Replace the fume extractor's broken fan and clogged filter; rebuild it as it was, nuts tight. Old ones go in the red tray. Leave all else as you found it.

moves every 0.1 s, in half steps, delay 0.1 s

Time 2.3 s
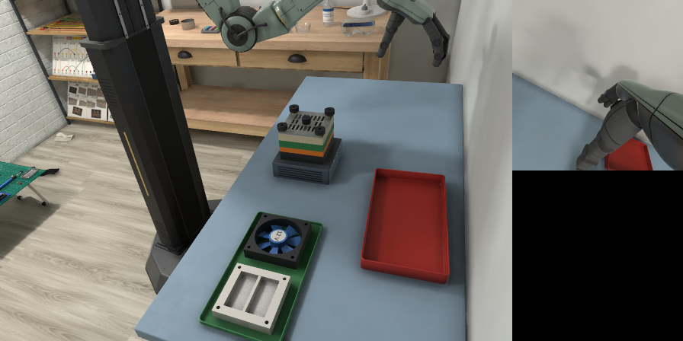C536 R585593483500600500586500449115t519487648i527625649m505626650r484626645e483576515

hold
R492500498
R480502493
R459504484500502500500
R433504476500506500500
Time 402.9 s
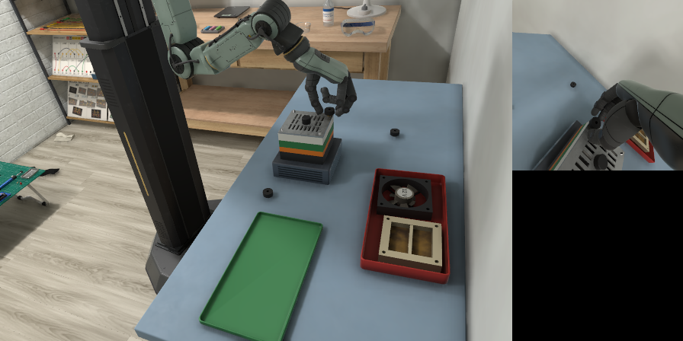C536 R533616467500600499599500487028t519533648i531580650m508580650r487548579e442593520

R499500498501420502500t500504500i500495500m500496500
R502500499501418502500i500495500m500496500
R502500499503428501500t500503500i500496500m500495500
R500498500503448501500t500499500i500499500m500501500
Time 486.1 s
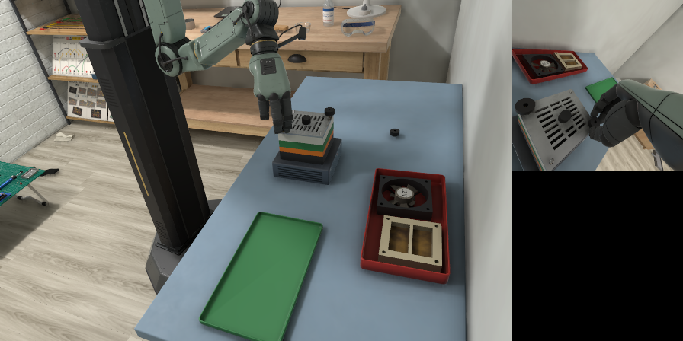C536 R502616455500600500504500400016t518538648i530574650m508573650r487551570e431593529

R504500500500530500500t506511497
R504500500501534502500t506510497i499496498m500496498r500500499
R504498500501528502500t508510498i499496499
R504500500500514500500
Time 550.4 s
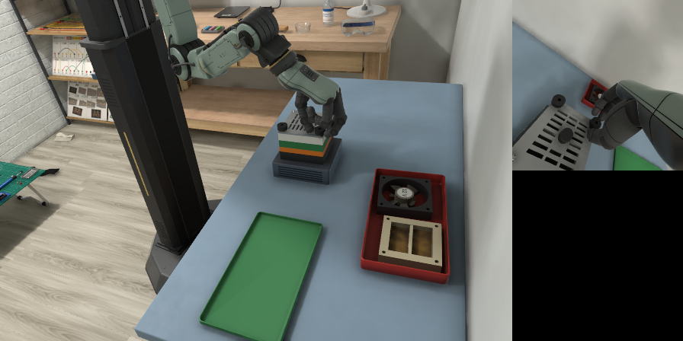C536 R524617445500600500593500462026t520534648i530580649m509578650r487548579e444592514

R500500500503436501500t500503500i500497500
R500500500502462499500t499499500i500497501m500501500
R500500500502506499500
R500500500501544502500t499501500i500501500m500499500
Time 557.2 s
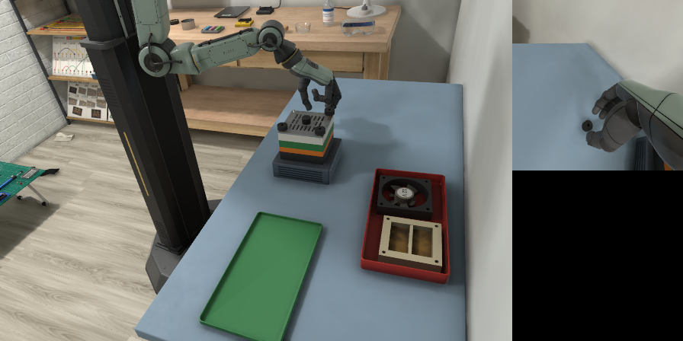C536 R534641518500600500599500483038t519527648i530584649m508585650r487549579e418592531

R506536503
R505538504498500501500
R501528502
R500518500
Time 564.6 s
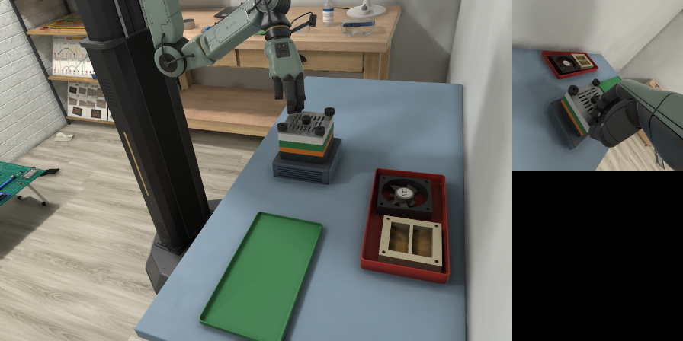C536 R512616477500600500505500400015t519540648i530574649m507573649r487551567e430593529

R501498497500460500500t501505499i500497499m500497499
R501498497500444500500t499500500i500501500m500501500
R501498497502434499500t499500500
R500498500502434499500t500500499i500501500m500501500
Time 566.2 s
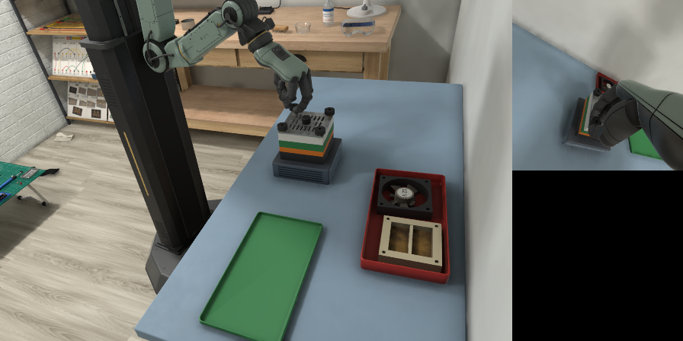C536 R511616476500600501575501434015t521540648i531575649m508574649r487551568e421592537

R503500498498564501500m500493497
R502500499498566501500
R502500499500568500500t500512497i499496499m500495498
R502500499500562500500t500504499i500499500m500498500
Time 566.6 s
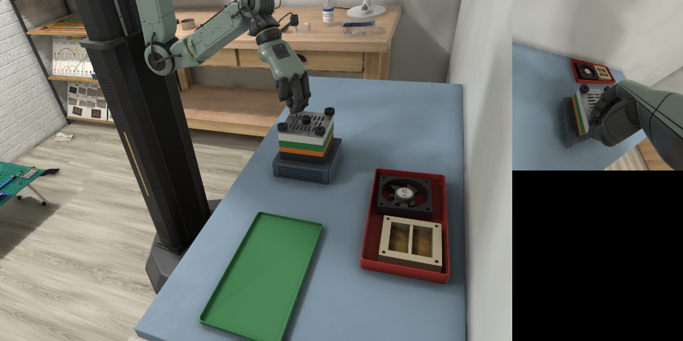C536 R512616477500600501535500406016t519539648i531575649m508574649r487552567e423593533

R502500499498546501500t501500500i500501500m500501500
R499500498499508503500t501500500
R499500498501472502500t501500500i500501500
R499500498500448500500t501500500i500502500m500501500
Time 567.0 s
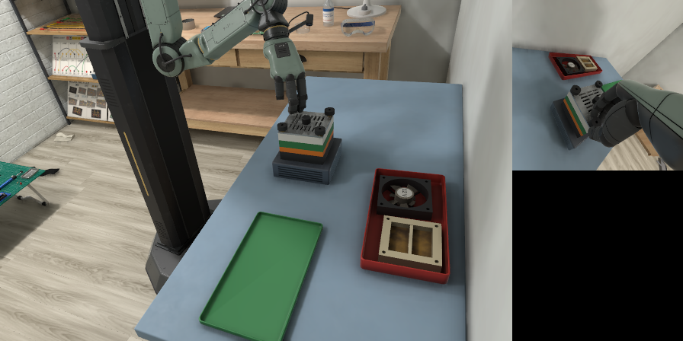C536 R512616476500600500517500401019t520537649i531576649m508575649r487552567e429593530

R499500498500436500500t500498499i500503500m500503500
R500500500499434498500t500496499i500503500m500505500
R500500500499436498500i500501500
R498500501499438498500t499503500i500498500m500497500r500497513
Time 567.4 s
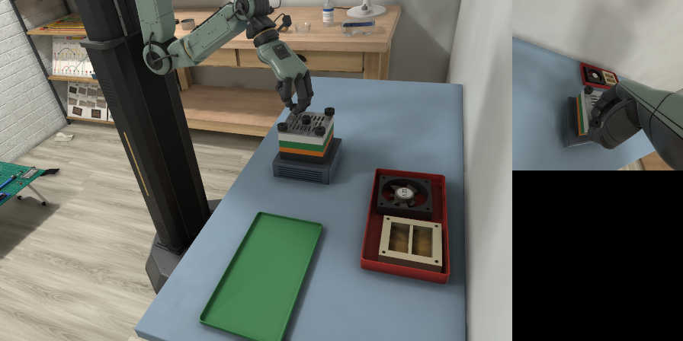C536 R512616476499600500560501420025t520534648i531579649m508579649r487552567e421593534

R497500499500440500500t499503501i499497501
R499500498502442499500t499503501i500497501
R501498497502446499500m500500501
R500500500500458500500t501513496i499494498m500494498r500500499
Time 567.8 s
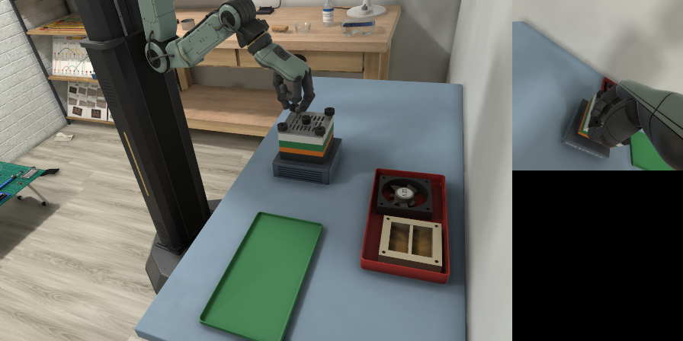C536 R512616476500600500589500454020t519536649i531576650m508575650r487548580e422593537

R500500500500494500500t503526491i498488496m499488495r500500496
R500500500500530500500t503528489i498488495m499487494
R500500500500550500500t502525491m500488495r500500496
R502500499500558500500t502522492i498490496m500490496r500500497
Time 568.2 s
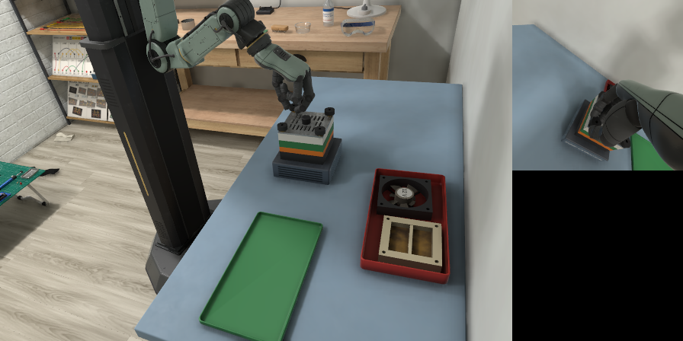C536 R512616476499600500587501452014t520540648i531573649m507573649r487549576e423593537

R502498499500562500500t502521493i498490497r500500497
R502498499500562500500t502520494i498491498m500491497r500501497
R502500499498562501500t502519494r500501497
R502500499498566501500t502518494i499492497m500492497r500501497
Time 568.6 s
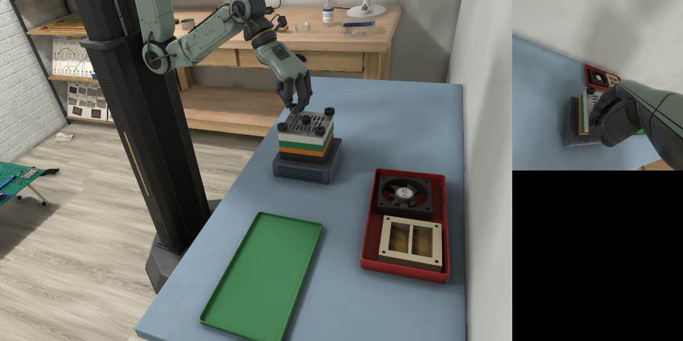C536 R512616476500600501556501417015t519539648i531573650m508573649r487549572e421593535

R500500500500566500500t501513496i499495498m500495498
R502500499500558500500t500504499i500498499m500498499r500500501
R502500499501544502500t501500500i499500500m499500500
R500500500501510502500t501500500i500501500m500501500
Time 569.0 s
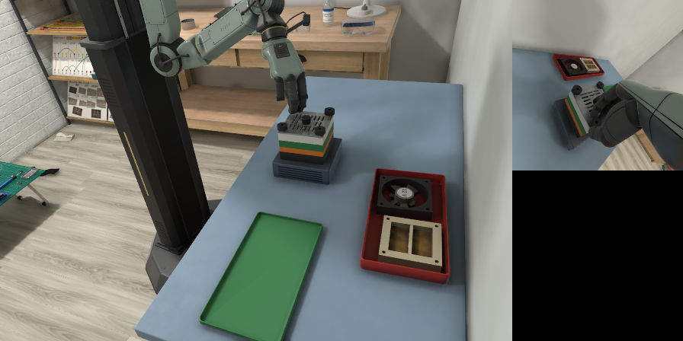C536 R512616476501600500514500401016t518538648i531573649m508574649r487550571e427593530

R500500500501474502500t501500500i500502500
R498500501501448502500t501500500m500501500
R500500500500434500500t500498500i500503500m500503500
R500500500499434498500t500495500i500505501m500506500r500499503
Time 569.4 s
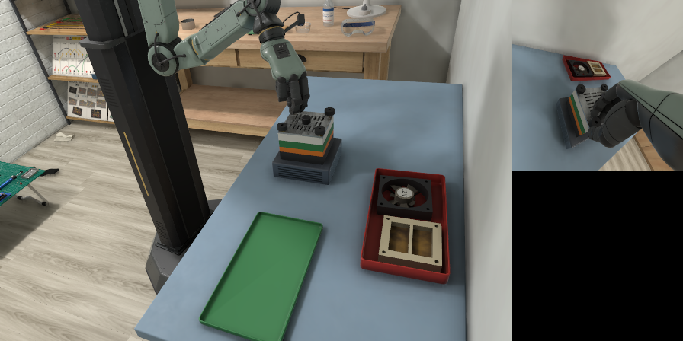C536 R512616476499600501536501407020t519537649i531576649m508575650r487550571e425593531

R498500501499436498500t500494500m501506500r500499505
R497500499500438500500t500497500i500502500m500503500r500499506
R499500498500440500500r500500505
R499500498501440497500t500501500m500499500r500500503
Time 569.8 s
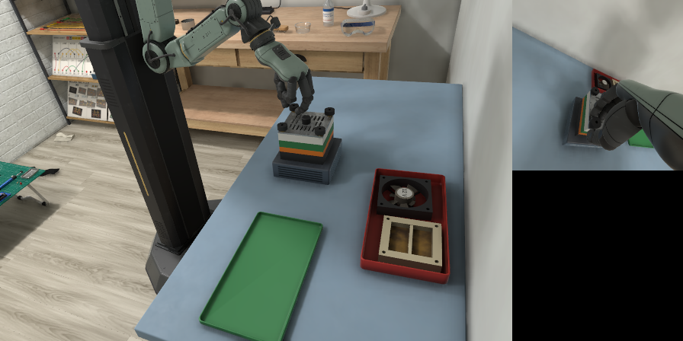C536 R512616476499600500576501435030t519531649i531580650m508581650r487548577e421592536

R500500500502440499500
R500500500500438500500t500504500i500497500m500498500r500500501
R499502498500434500500t500505500i500496500m500496500
R499500498500434500500t500505500i500496500m500496500
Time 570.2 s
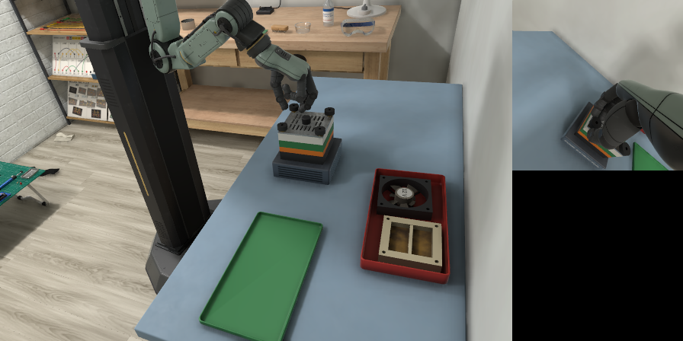C536 R512616476500600499597500477026t519534649i531578650m508579650r487549580e425593536

R499500498501440502500t500504500i500496500m500496500
R499500498503456501500t500501500i499500500m500501500
R500500500503496501500t501514496i499494498m500495498r500500498
R501502502501536502500t502526491i498488496m499489496r500500496
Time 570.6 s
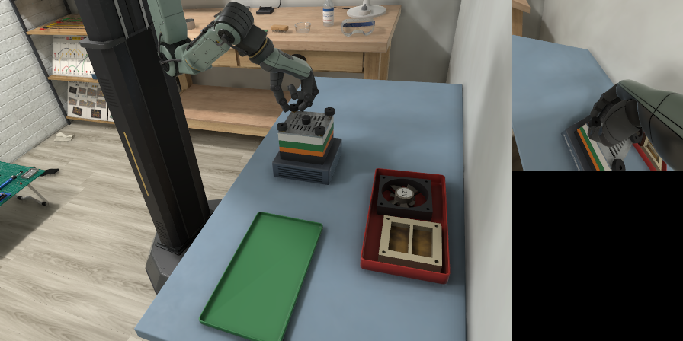C536 R512616476500600500599500513020t520537649i531576650m508576649r487549580e433593528

R499500503500558500500t503526491i498488496m499489496
R501500502500566500500t504527490i498486496m500490496r500500496
R503500501500566500500t504524491r500500497
R503500501498564501500t503522492i498488496m500491496r500500497
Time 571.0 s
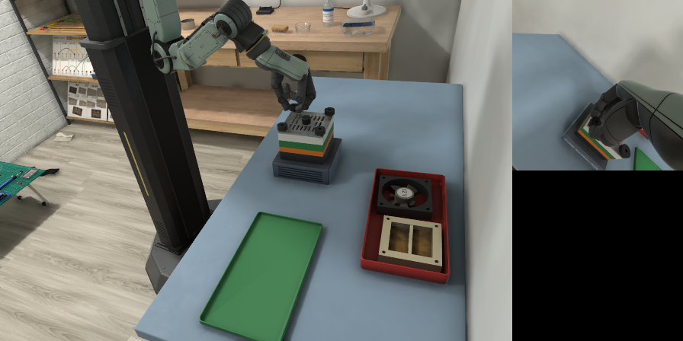C536 R512616476499600501596501471014t519540648i531574650m508573649r487549575e427593535

R501500502498564501500t503520493i498490496m499493497r500501497
R501500502499562498500t503517494i498491497m499494498r500501497
R502500499499562498500t503515496i498492498m500495499r500501497
R502500499498562501500r500501497
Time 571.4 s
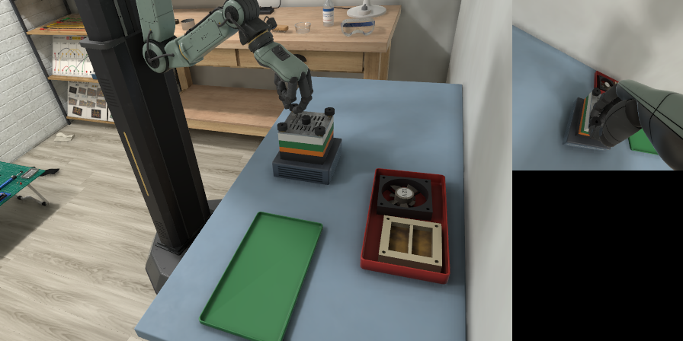C536 R512616476500600501572500431015t519539648i531574649m507573649r487550571e421592537

R502500499498564501500t502515496
R503500501500568500500t502513496i499492498m500496498r500501498
R503500501501566502500t502511497i499494499m500497499r500501499
R502500499501556502500t502510497i499495498m500498499
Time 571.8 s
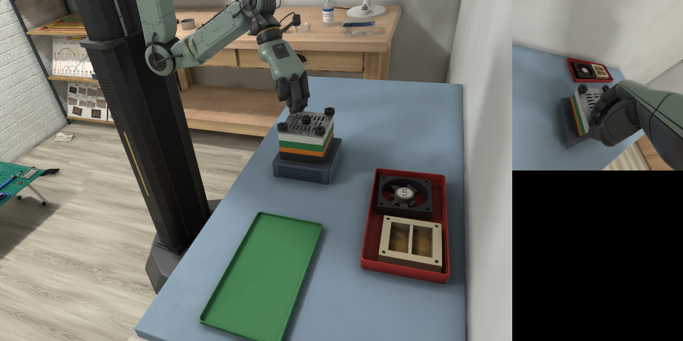C536 R512616476501600500530500405016t519539648i531574650m508573649r487551568e423593532

R502500499498540501500t502509498i499495498
R502500499498522501500t502508498m500498499
Rt502510498
R500500500501500502500t503511497i499494499m500497499
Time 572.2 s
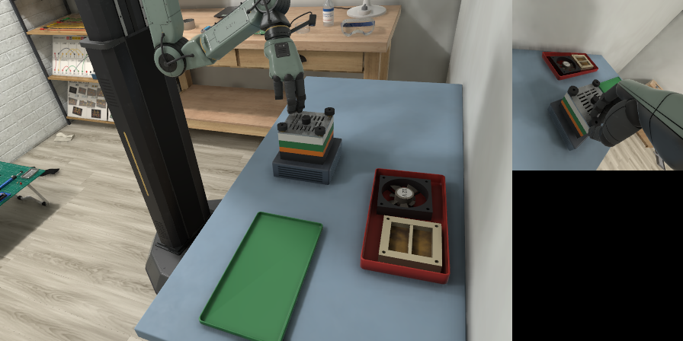C536 R512616476500600500505500400016t519538649i531574650m508573649r487551568e430593529

Ri499495499
Rt502507498i499496499m500499499
Rt502506498
hold
R502502499t502507498
Rt502510497i499494498m500497499
Rt502513497i499494498m500496499
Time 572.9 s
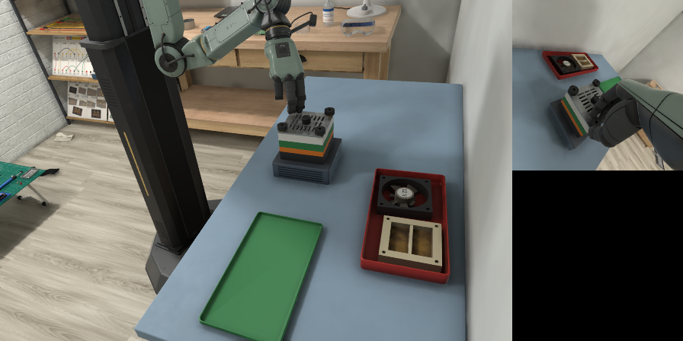C536 R512616476500600500506500400017t519538648i531574650m508574649r487551568e431593529

Rt502514496i499493498
hold
Rm500496498
R500502500500486500500t501506498i499497499m500498499
R500502500500468500500t500499500i499500500m500501500
R499500498502452499500i500501500
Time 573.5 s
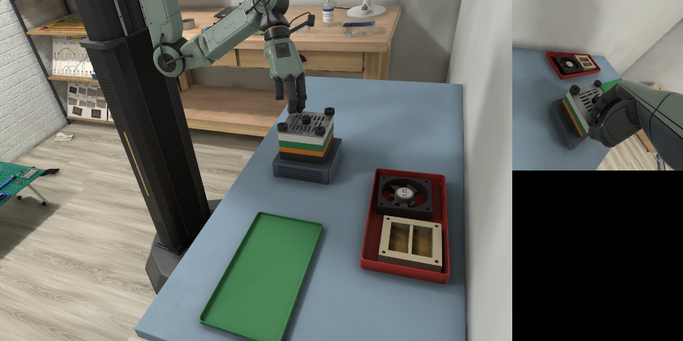C536 R512616476500600500514500401016t519538648i531574650m508573649r487551568e429593529

R499500498502438499500t500499500i500501500m500501500
R500502500500434500500i500501500m500501500
R500500500499436498500t499498500i500502500m500503500
R500500500499438498500t499496500i500504500m500505500
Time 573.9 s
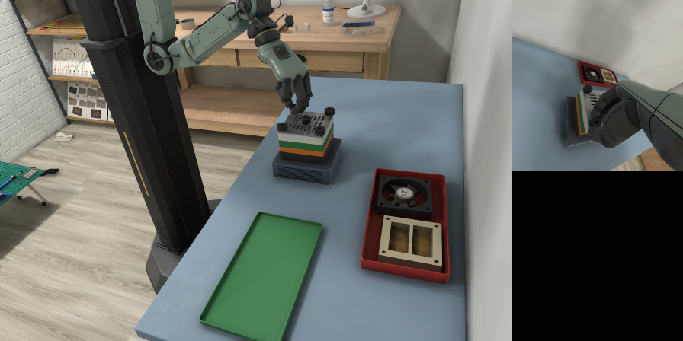C536 R512616476499600501556501417020t519536648i531576650m508575649r487551568e422593534

R499500498499440498500t499496500m500504500
R499500498501440497500t500498500r500499502
R499500498502440499500i500501500m500501501r500499506
R499500498500440500500r500497508
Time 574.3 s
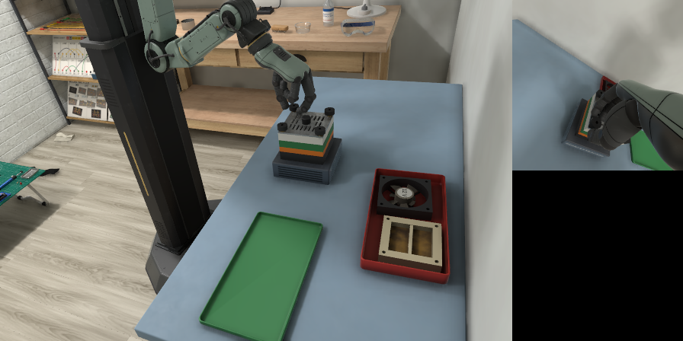C536 R512616476500600500587500451028t519532648i531579650m508579649r487551569e422593537

R500500500500436500500t501503500i500498500r500498510
R500500500500432500500t501505500i500495500m500496500
R499500498501428502500i500495500
R499500498501434502500t500501500i500496500m500495500
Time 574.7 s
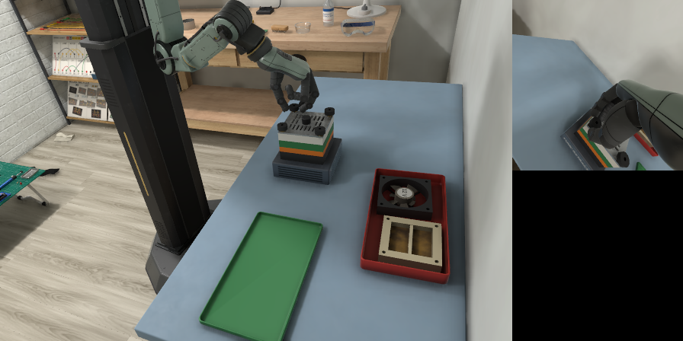C536 R512616476500600499600500500022t520535649i531576650m508578650r487548580e429593533

R501500497503446501500t500501500i500499500m501500500
R500500500503484501500t501513496i499494498m500495498r500500498
R498500501501526502500t502526491i498488495m499490495r500500496
R499500503501554502500t503530489i498485495m499488495
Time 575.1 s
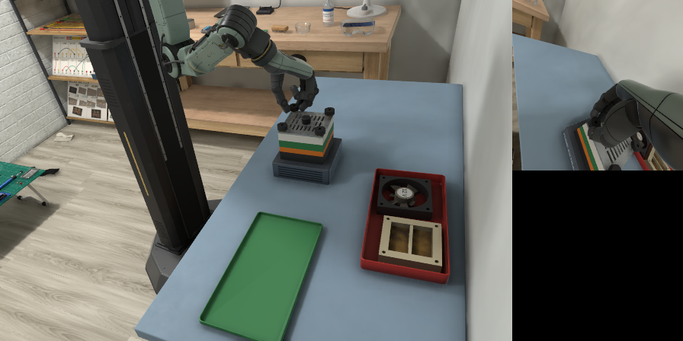C536 R512616476500600500597500524017t519538648i531574650m508573648r487548579e436593525

R499500503500570500500t504527490i498486495m500491496r500500496
R501500502498572501500t505527490i497486495r500500497
R501500502498568501500t505525490m500492496r500500497
R501500502499564498500t505523492i497487496m499493497r500501497
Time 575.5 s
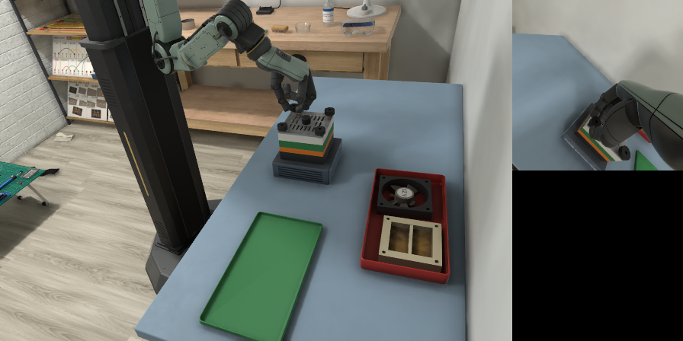C536 R512616476499600500597501474014t518539648i531574649m508572648r487548574e428593534

R501500502499562498500t504521492i498488496r500501497
R501498502498562501500t504520493m500494498r500501497
R503500501498560501500t504519494i498489496m500495498r500501497
R503500501498560501500t504518494
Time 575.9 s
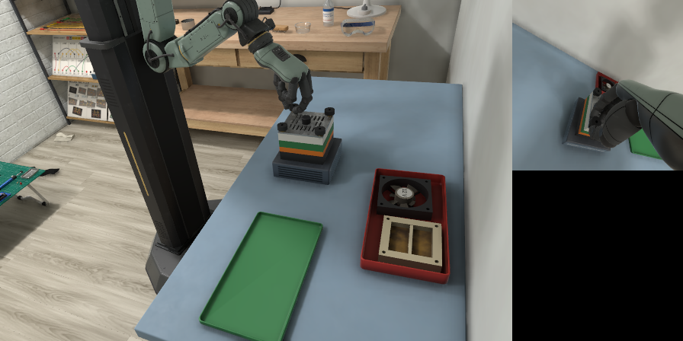C536 R512616476500600501574501433015t519539648i531574650m507572648r487550570e421592537

R503500501500562500500m500495498r500501498
R503500501500566500500r500502499
R502500499498568501500t503515495i499491497m500496498r500501499
R504498500498560501500t501506498i500496499m500498499r500499500
